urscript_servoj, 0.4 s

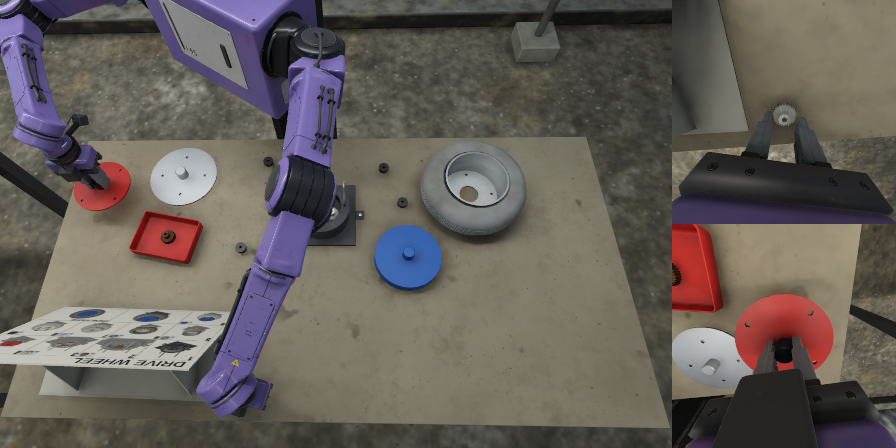R joints 73 50 94 111 -71 -104 55, 457 -171 87, 0 0 -100, 62 -78 0, 25. L joints 103 35 23 54 -19 -65 31, 599 450 35, 0 0 -100, -33 94 0, 32. Torso joints 730. Base. Camera 517 639 957, -32 -27 -91, -59 81 -3
servoj([1.2805, 0.8696, 1.6424, 1.9348, -1.2311, -1.8066, 0.9636]) # right
rq_move(188) # right
servoj([1.8024, 0.6100, 0.3966, 0.9340, -0.3387, -1.1351, 0.5405]) # left
rq_move(168) # left
set_torso([0.730])
set_base([0.000, 0.000, 0.0000])

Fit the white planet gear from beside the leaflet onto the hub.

servoj([1.2815, 0.8700, 1.6428, 1.9354, -1.2293, -1.8078, 0.9643]) # right
rq_move(255) # right
servoj([1.7773, 0.6017, 0.4014, 0.9162, -0.3329, -1.1240, 0.5343]) # left
rq_move(255) # left
set_base([0.000, 0.000, 0.0004])
